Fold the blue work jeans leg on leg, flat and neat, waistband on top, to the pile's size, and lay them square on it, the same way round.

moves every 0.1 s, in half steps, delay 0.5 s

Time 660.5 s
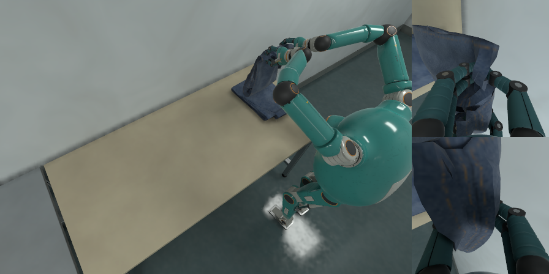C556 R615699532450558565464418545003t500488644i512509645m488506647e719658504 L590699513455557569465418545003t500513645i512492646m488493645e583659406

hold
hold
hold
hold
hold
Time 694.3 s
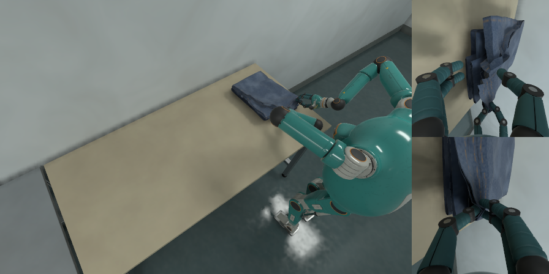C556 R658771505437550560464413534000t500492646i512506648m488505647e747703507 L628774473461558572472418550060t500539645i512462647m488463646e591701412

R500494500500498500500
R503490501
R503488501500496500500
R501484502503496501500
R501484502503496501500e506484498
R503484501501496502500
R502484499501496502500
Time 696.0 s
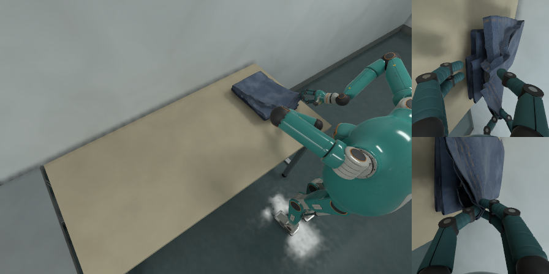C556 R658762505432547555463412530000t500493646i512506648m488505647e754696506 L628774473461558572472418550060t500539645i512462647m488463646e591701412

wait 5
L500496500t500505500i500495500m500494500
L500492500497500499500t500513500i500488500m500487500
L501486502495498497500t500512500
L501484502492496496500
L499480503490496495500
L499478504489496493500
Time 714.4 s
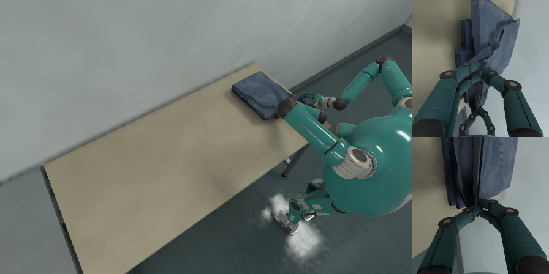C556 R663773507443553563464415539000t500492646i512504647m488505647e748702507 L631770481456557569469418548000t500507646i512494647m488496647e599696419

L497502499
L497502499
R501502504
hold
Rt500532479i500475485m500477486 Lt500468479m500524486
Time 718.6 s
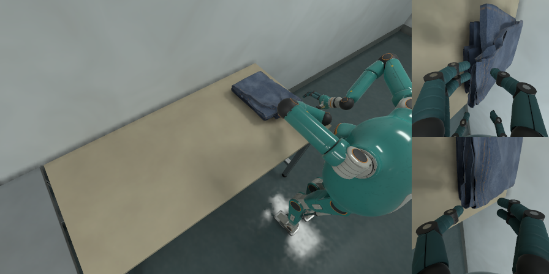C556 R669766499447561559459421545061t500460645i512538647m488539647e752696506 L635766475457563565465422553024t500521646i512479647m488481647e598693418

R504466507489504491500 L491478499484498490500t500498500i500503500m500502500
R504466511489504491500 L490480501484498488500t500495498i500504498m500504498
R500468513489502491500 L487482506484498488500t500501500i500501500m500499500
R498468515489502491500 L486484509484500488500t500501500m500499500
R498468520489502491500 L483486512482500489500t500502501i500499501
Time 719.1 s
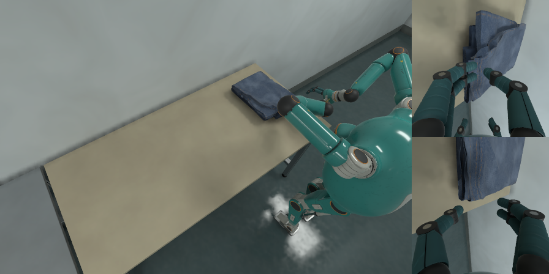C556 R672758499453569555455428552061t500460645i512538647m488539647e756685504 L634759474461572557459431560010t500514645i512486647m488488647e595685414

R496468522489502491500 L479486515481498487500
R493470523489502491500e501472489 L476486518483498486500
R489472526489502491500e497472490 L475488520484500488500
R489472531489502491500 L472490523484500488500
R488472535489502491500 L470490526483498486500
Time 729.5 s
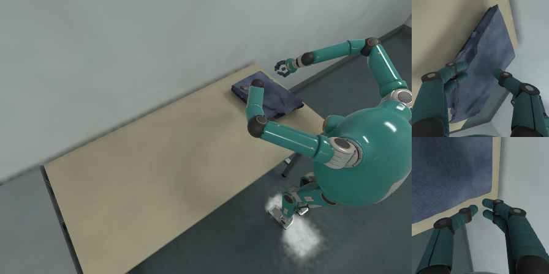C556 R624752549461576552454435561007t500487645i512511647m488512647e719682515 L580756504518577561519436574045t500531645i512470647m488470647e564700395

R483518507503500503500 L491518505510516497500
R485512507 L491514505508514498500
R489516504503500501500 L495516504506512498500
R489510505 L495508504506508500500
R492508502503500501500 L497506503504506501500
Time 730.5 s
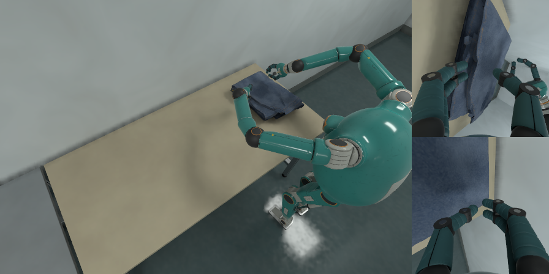C556 R615760553458571556457430557007t500487645i512511647m488512647e709691514 L575763507539565565534424555045t500531645i512470647m488470647e565717395

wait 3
L505500503
L512502505
L521504506498500501500
L527506506496502501500
L526508509
L522512510499502503500
R500500500 L518514509497502503500
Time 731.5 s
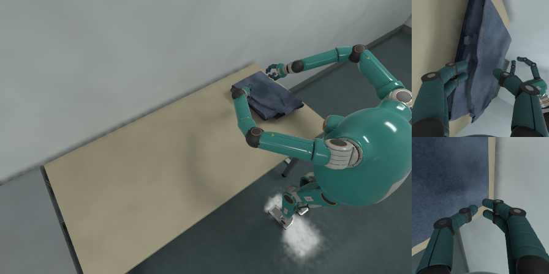C556 R615760553458571557458429557007t500487645i512511647m488512647e709691514 L576763507540564565534423555045t500531645i512470647m488470647e565718396

L515514508
L511518509496502501500
L509524508495502504500
L506520506
L503514503
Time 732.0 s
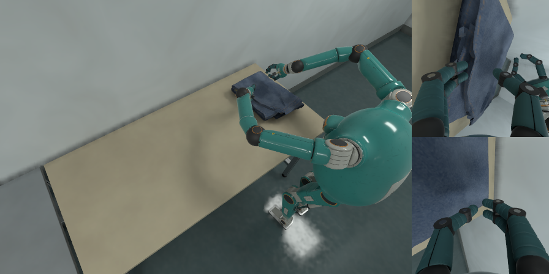C556 R615760553458571557458429557007t500487645i512511647m488512647e709691514 L583766509540567563536426556045t500531645i512470647m488470647e567718399

L500508500498500501500
L500504500
hold
hold
R500502500 L501502502t500496500i500505500m500505500
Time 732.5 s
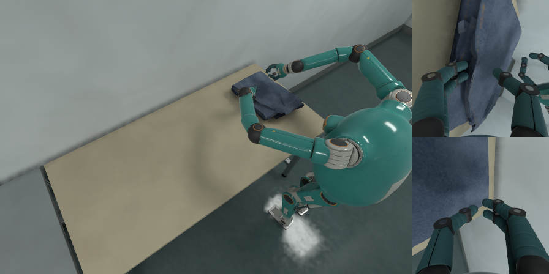C556 R615760553458571557458429557007t500487645i512511647m488512647e709691514 L585771511539569561538428558045t500531645i512470647m488470647e568719402

R501504502497500499500 L501504504
R499506503 L503506503t500495500i500505500m500505500
R496508501497500499500 L503506503t500495500i500505500m500505500
R498512501495500497500 L501504504t500496500i500505500m500505500
R499514503494500495500 L501502504t500496500i500505500m500505500
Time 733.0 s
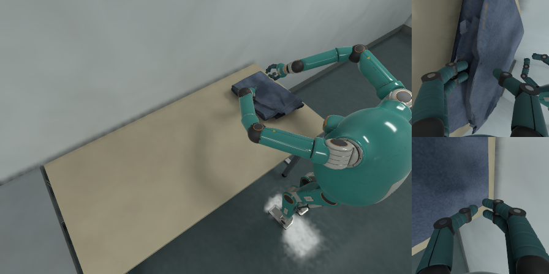C556 R615760553458571557458429557007t500487645i512511647m488512647e709691514 L585772511539570560538428558044t500531645i512470647m488470647e569720403

R497516503494500495500 L503502503t500496500i500505500m500505500
R497518503494500495500 L503504503t500496500i500505500m500505500
R497516503494500495500 L501504504t500496500i500505500m500505500
R497516503495500497500 L501504504t500496500i500505500m500505500
R497516503495500497500 L504502505t500496500i500505500m500506500
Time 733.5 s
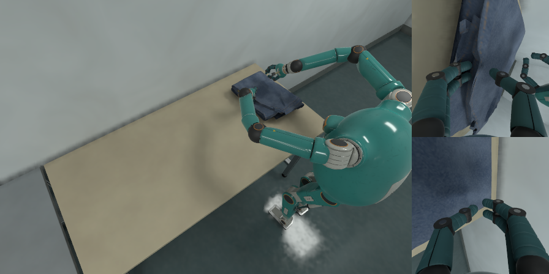C556 R614763553460574554456433559007t500487645i512511647m488512647e708692513 L585773512539570560538428558029t500524645i512478647m488478647e569720404

R499518503494500495500 Lt500496500i500505500m500506500
R497516503494500495500 L503502503t500496501i500506500m500506500
R497516503494500495500 L503502503t500496501i500506500m500506500
R497516503494500495500 L503502503t500495500i500506500m500506500
R499516503494500495500 L501502504t500494500i500506500m500506500
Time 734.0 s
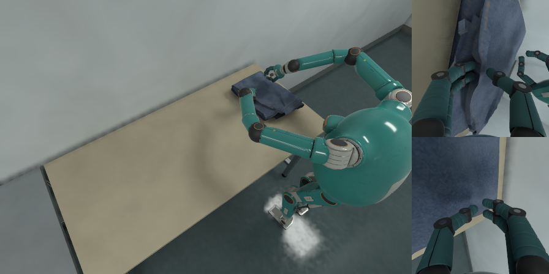C556 R613768554463578549453438563007t500487645i512511647m488512647e705695513 L586774513539570560538428558015t500517645i512486647m488486647e570721405

R499516503 Lt500494500i500506500m500506500
R497514503497500497500 Lt500494499i500506499m500507499
R497512503497500497500 Lt500497499i500503499m500504499
R499512503495500497500 Lt500484493i500512494m500513494
R499510503497500497500 Lt500473485i500521489m500521489
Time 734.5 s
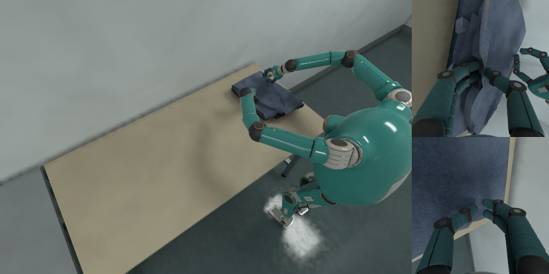C556 R613773554466583545451444566007t500487645i512511647m488512647e702699512 L587774514539570560538428558002t500512646i512493647m488492648e571721406

R499506503 Lt500466478i500527484m500527484
Lt500467479
hold
Li500526485
hold
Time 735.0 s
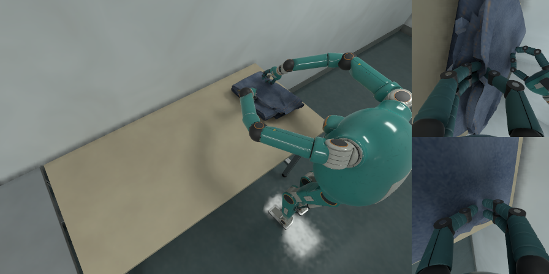C556 R612776555468585543449447568007t500487645i512511647m488512647e700702511 L587774514539570560538428558000t500511646i512494647m488494648e571721406

hold
L501498502
R500502500 L501496502
R500504500 L500494500
R499506503t500499501 L498492501
R499508503 L498490501
R499508503 L496490501
L496492501
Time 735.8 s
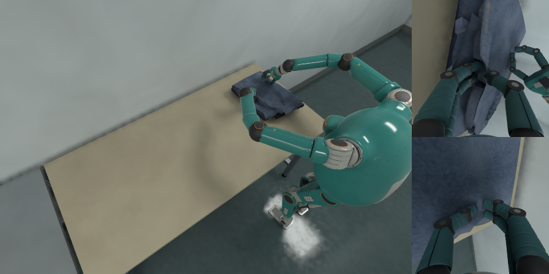C556 R612776555468585543449447568007t500487645i512511647m488512647e700702511 L587774514539570560538428558000t500510646i512494647m488495647e571721406

R497506503 L497492503
Rt500497501 L495494504500502500500
R497506503 L495496504
R495506506 L495498504500502500500
R495506506t500496501 L493498504
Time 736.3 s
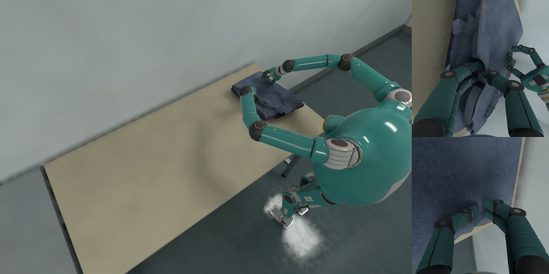C556 R612777555468585543449447568006t500488645i512511647m488512647e699702510 L586772514539570560538428558000t500510646i512494647m488495647e570720406

R493506504t500496502 L492500507500502500500
R493506504 L492500507
R493506504 L490500507500502500500
R493506504 L490498509500502500500
R492508507 L488500510500502500500
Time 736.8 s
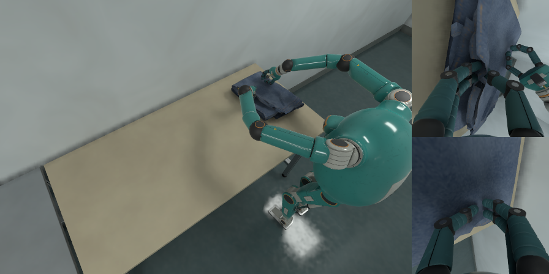C556 R612777556468585543449447568007t500488645i512511647m488512647e698703510 L585771515540570559539428558000t500510646i512495647m488495647e571720407

R492508507 L488500508500502500500
R493508504 L490500507500502500500
R493508504 L492500507
L492502507
R494506502
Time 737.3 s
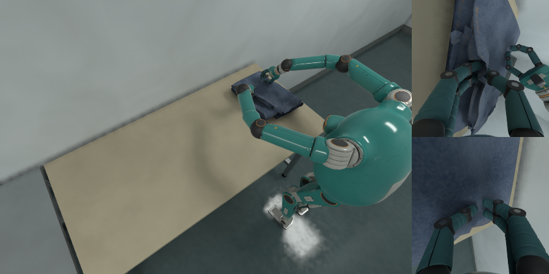C556 R610776557468585543449447568007t500487646i512511647m488512647e696704509 L583770517542570558540428557000t500510646i512495647m488495647e573720410

L497500503500502500500
hold
hold
hold
hold
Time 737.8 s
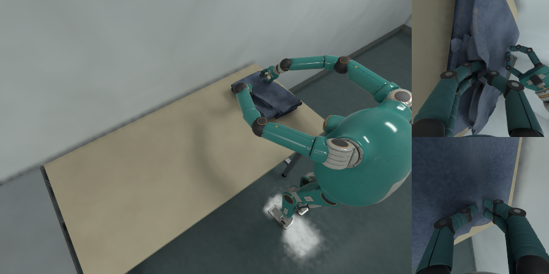C556 R609776558469585543449447568007t500487646i512511647m488512647e695705508 L581770518542570558541428556000t500510646i512495647m488495647e575720412

R498504501t500487501i500509500m500508500 L499504503t500474485i500519490m500519490
R498500501t500477500i500517500m500517500 L499506504t500507503i500486504m500486504
R498494501t500465498i500524500m500524500e498490501 L499508504t500546505i500451505m500452505
R499490498t500456496i500527500m500528500e498486501 L501506504t500561500i500442502m500442502
R501490497t500449493i500528500m500529500e503488501 L503504503t500556496i500445496m500449498
R503490497t500450492i500529500m500529500 L502512499i500448485m500453489
R503488497t500448487i500524500m500526500 L499518496t500514496i500452483m500456487
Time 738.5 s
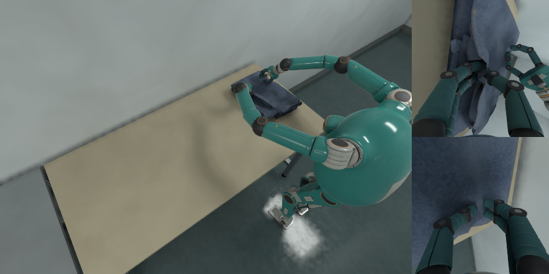C556 R609776558468585543449447568019t500482645i512518647m488518647e695705508 L581771518543570558541428556000t500510646i512494648m488494648e575721413

R503486495t500457487i500523499m500523499 L496520493t500505498i500453480m500456483
R503484495t500473490i500516499 L490524488i500457479m500458481
R503480495t500491496i500509499 L486528483i500462479m500462480
R501468497t500504503 L490518486t500499500i500494496m500458479
R502460499t500508505 L491512486i500517510m500459478
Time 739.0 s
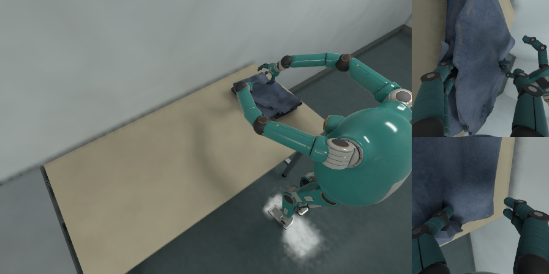C556 R609770558468584543450446568111t500431642i512558648m488559648e696701508 L583768520543568559541427554113t500574646i512442651m488445652e576720414

R505458496498500501500t500511506 L496486493i500524514m500499500
R509462495497500499500t500511506 L495486491i500519510m500519512
R511472495494500495500t500509505 L496492489m500524515
R511472495494500495500t500506504 L492492488m500518510
R514470491495500497500 L490492486i500502501
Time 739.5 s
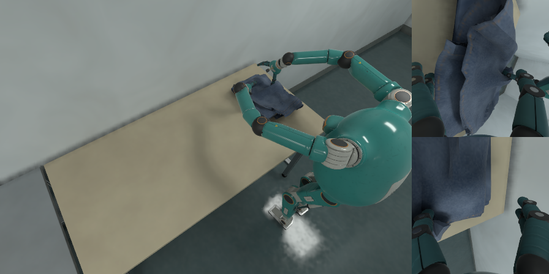C556 R610764557469585543449447568126t500412638i512574646m488574646e698696510 L580770518543570557541429556126t500575645i512407636m488403633e574720412

R517470488495500497500 L491490486
R519470488494500495500 L491488486m500502501
R521472485494500495500e515472502 L491490486
R523474487494500495500 L493492490498498501500m500501500
R525474486494500495500 L494494494498496501500
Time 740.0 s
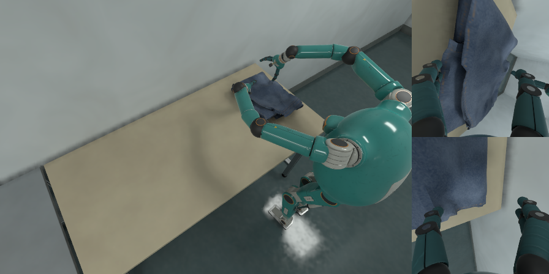C556 R613753555471587539448451570126t500424645i512574646m488574646e701690511 L578767514543570558541428556126t500575646i512425646m488424646e572719409

R524476484494500495500 L496492493498494501500
R524476484 L493490492496492501500
R526476483497500497500 L493486490494492502500
R526478483494500495500 L494484487494490502500
R524480484494500495500 L493482485495488504500
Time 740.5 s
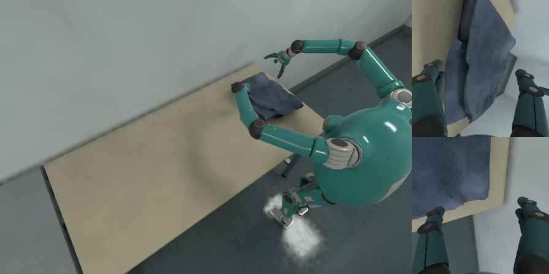C556 R620745551474590535446457572126t500424645i512574646m488574646e707684512 L576764512541570558541429557126t500575645i512426646m488426647e570717406

R524480484494500495500 L493480485493486504500
R524480482494500495500 L493476483493486504500e488460483
R524482484494500495500 L495474483492484502500
R526484482494500495500 L497474484490484503500
R526484482495500497500 L500474487491484505500
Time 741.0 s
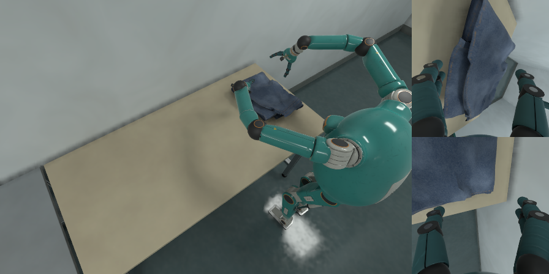C556 R626739547477592532445460574126t500424645i512574646m488574646e713679513 L574760509535573558537432564126t500575645i512426646m488426647e567712401

R526484482495500497500e520482498 L505474488491482505500
R526486483494500495500e520482498 L507476489490480503500
R526488482494500495500 L510474491489480499500
R524492482 L511480488487478498500
R521486485497500499500 L510472491487476500500
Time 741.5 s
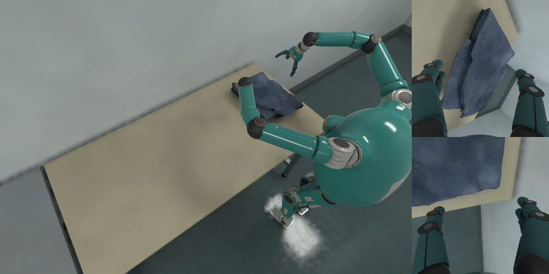C556 R634734542480594527444466576126t500424645i512574646m488574646e719675513 L573752504521579557528439574126t500575645i512426646m488426647e564701397

R521492487497500497500 L514476490487476500500
R519496486497500497500 L516478491487476500500
R515494489497500497500 L516476491487476500500
R514494490 L518476490489476497500
R512496492497500499500 L520478490489476497500
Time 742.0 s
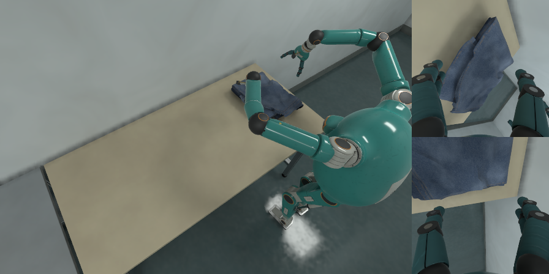C556 R640730537482595524443470577126t500424645i512574646m488574646e725671513 L575746501511585552513447584126t500575645i512426646m488426647e565692397

R510498493497500499500 L520478492487476500500
R507500496 L523476493487478500500
R503500497 L525478492487478500500
L525480492489476499500
L525480494489478499500
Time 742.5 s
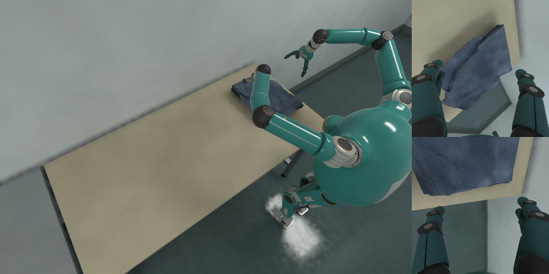C556 R644729534484596522443473577126t500424645i512574646m488574646e728670513 L580739498499590543490457590126t500575645i512426646m488426647e567684399

L525482494489480499500
L524484495491482499500
L522486497491484499500
L520488498494488500500
L518492498494490500500
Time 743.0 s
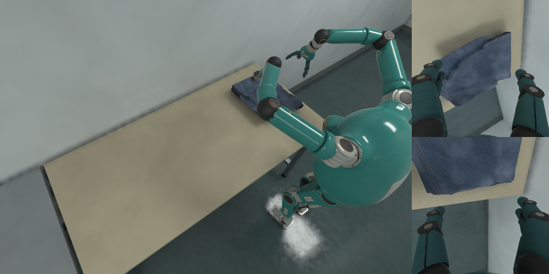C556 R645729533485597521443474578126t500424645i512574646m488574646e729670513 L586734496492594533472466590126t500575645i512426646m488426647e572677404

L512494498496492499500
L508494500497494499500
L506498498497496499500
hold
L500500500
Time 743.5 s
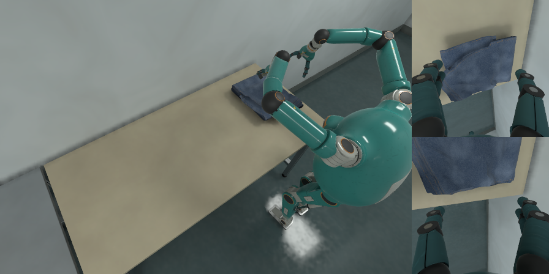C556 R645729533485597521442474578126t500424645i512574646m488574646e729670513 L592730495489596524459473587126t500575645i512426646m488426647e576673409

hold
Rt500505500i500495500m500495500 Lt500496500i500505500m500504500
R497500503t500512500i500488500m500487500 L496502501503502501500t500488500i500513500m500512500
R493502504t500512500i500488500 L494504500503504501500t500488500i500513500m500512500e497496490
R491504505t500510500i500489500m500489500 L489508497504508501500t500490500i500512500m500511500
R490502507501500502500t500507500i500489500m500488500 L487506498506510500500t500493500i500512500m500511500
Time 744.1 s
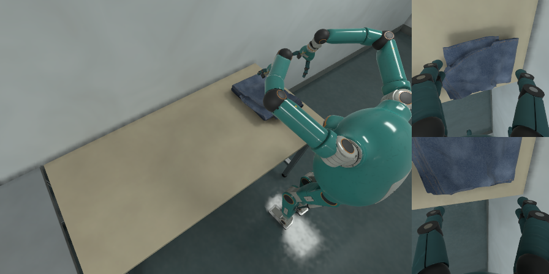C556 R645729533485597521442474578126t500424645i512574646m488574646e729670513 L593729494489597523457474586126t500575645i512426646m488426647e577673410

R488504510503500501500t500506500i500488500m500488500 L482510497506510500500t500495500i500512500m500511500
R485504511503500503500t500506500i500489500m500488500 L480510498506512500500t500495500i500512500m500511500
R483506512503500503500t500507500i500489500m500488500 L478512496509514501500t500494500i500512500m500511500
R481506514t500507500i500488500m500488500 L476514497511516501500t500493500i500512500m500511500
R478508515503500501500t500508500i500488500m500488500 L474516498511518501500t500492500i500512500m500511500
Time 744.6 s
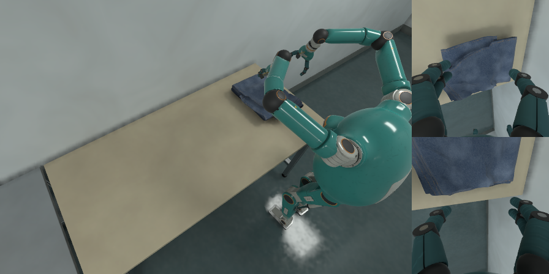C556 R643729534484596521443474577101t500439646i512558647m488558647e728671513 L590730494489596527461471588101t500560646i512443647m488442647e575673407

R476510516505500503500t500509500i500488500m500488500 L470520497513520500500t500491500i500512500m500512500
R476512516506500505500t500509500i500488500m500488500 L470522497513520502500t500491500i500505500m500511500
R476512516505500503500t500509500i500488500m500488500e480504498 L472522496513522502500t500491500i500505500m500505500
R476514516505500503500t500509500i500488500m500488500e478504496 L472522498515522502500t500491500i500503500m500505500
R474514518505500503500t500511500i500487500m500488500 L472524498515522502500t500489500
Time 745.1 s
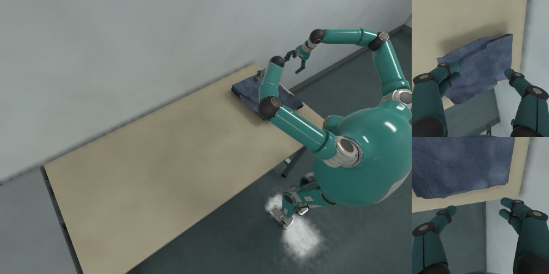C556 R638731538482595524443470577071t500450646i512539647m488538647e723673513 L583734494494593537476463590072t500550646i512462647m488460647e570677401

R476514516504500505500t500512500i500487500m500488500 L473524500515522502500t500497499i500504499m500505499
R478516515504500505500t500513500i500489500m500489500 L475526501513522500500t500487497i500512497m500512497
R478516515505500503500t500513500i500494500m500494500 L478524503513522502500t500497500i500501500m500502500
R477514513505500503500t500513500i500496500m500496500 L480526504515522502500t500488498i500506499m500506499
R477518513505500503500t500510500i500499500 L482526503515522500500t500502501i500494501m500494501
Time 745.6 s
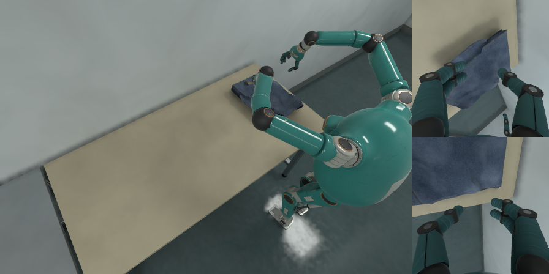C556 R631734543480594528444466575043t500463646i512523647m488523647e717675512 L576740494500587548493452587052t500538646i512468647m488468647e565684392

R479518513503500503500t500508497i500492498m500493498 L485526505515522500500i500496501
R479518513503500503500t500504500i500499500m500499500 L486526509513522500500i500495501
R481518512505500503500t500507497i500495498m500496498 L488530510513520500500
R480520510503500503500t500512495i500492496m500492496 L490530509512518498500
R480520510503500503500t500501500i500501500m500501500 L490530509510518497500
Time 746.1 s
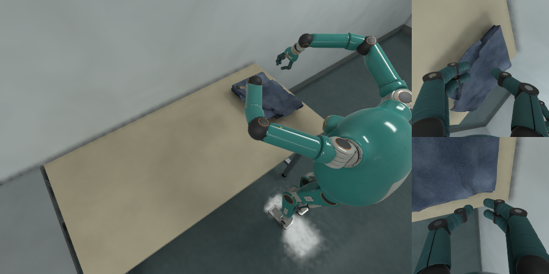C556 R625739547477592531445461574014t500481646i512513647m488513647e712679512 L571747495511581558511441580035t500527644i512475645m488475646e562692387

R481520512t500497502i500504501m500504501 L492530509509518495500
R481522512503500503500m500507503 L492530509509518495500
R480524510503500503500 L492532509509518495500
R482526510i500502501 L490532509509518495500
R482528510504500501500 L492534509509516495500
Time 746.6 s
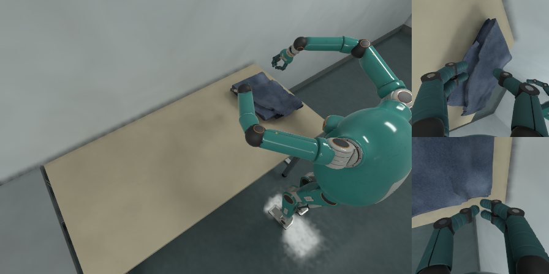C556 R619744550474590534446457572000t500491643i512507645m488507644e707683512 L568755498525573563526432569045t500532645i512470646m488470646e561703386

R482526510505500503500e481512493 L493534511509516495500
R483526507503500503500 L495534510509516495500
R483524507503500503500 L495532510509516495500
R485526507 L494530508508514498500
R490524507503500501500 L494526508506514498500
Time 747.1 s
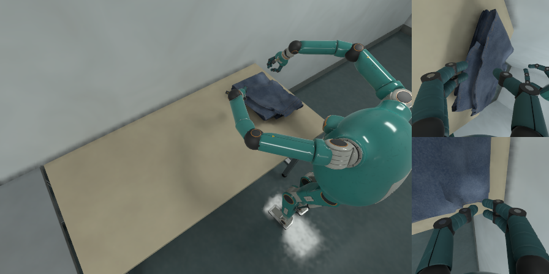C556 R614751554473589537447454571008t500487645i512512647m488512647e702688510 L566764500539566564532425558045t500532645i512470646m488470646e563715391

R491520505 L496524508505512496500
R490518503503500501500 L498522507505510496500
R490514503 L499520504504508499500
R492512502 L499516504504506499500
R494510502501500502500 L499512504504506499500
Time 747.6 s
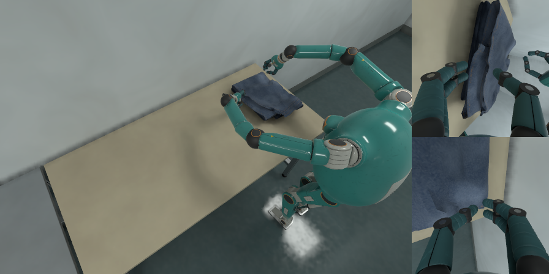C556 R610757555471588539447452570008t500487645i512512647m488512647e697693509 L565771502550560562537420548045t500532645i512470646m488470646e568724399

R497508503 L499508503
L501504502500502500500
R500502500
hold
hold
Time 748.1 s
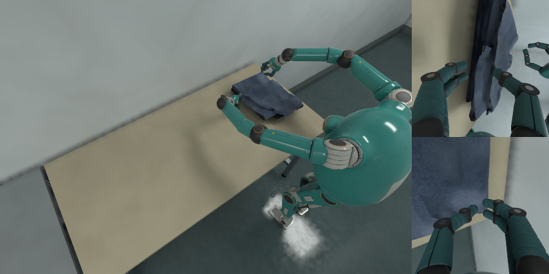C556 R608761556470587540448450569008t500487645i512512647m488512647e695696508 L565776504557556561538417541045t500532645i512470646m488470646e574727408

L502502499501500497500
L506502498503500497500
L514504498505502496500
L516504499506502494500
L518504498508502491500
L518504498508502491500
